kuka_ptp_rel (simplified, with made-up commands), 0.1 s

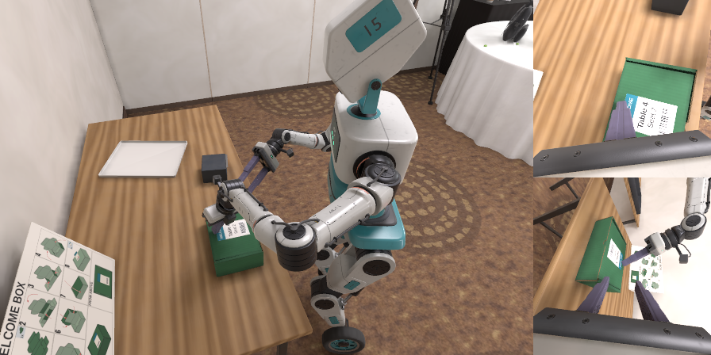R joints 8 27 -25 126 54 -52 -95, 448 -1 154, 49 80 -36, 41 15 90, 60. L joints 92 48 -103 104 77 -58 13, 535 176 96, 33 -20 -92, -71 -69 -11, 0. Torso joints 350. Base. Camera 301 887 953, 6 -76 -65, -100 -7 0

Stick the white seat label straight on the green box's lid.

R: PTP_REL {A1 -0.03, A2 0.01, A3 0.01, A4 0.09, A5 -0.04, A6 -0.01, A7 0.04}
L: PTP_REL {A1 0.09, A2 0.05, A3 0.03, A4 0.17, A5 -0.01, A6 -0.10, A7 0.12}
